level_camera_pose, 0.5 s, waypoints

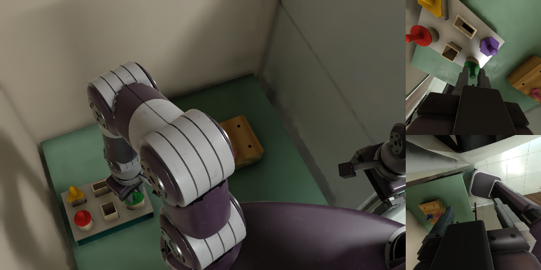R 381 862 344, 0 100 0, 35 0 -94, 94. L -117 1049 401, 0 100 0, 67 0 75, 24. Base. Camera 1175, 5 88 47, 100 -5 0
R595715336500600500535500406094 L471762350500600500567500575024 B500500500

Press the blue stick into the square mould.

L487755365500600500575500566032
